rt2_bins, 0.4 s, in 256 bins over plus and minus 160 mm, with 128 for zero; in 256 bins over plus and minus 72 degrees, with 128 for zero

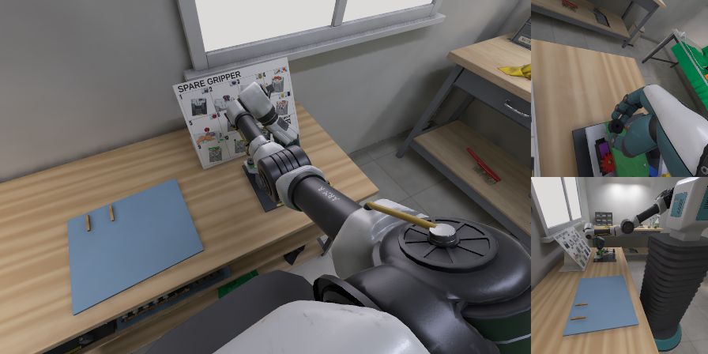R 514 -404 885, 0 0 -100, -75 -66 0, 20, tips 14 28 124, 24 63 125, 6 63 125, -10 43 56, -22 42 51. Base. Head -31 53. Camera 62 -43 1493, 50 -31 -80, -52 -85 0

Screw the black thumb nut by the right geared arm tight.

0 127 128 130 128 128 168 178 128 125 128 128 131 128 128 132 128 128 127 129 128 128 128 128 128 128 128 128
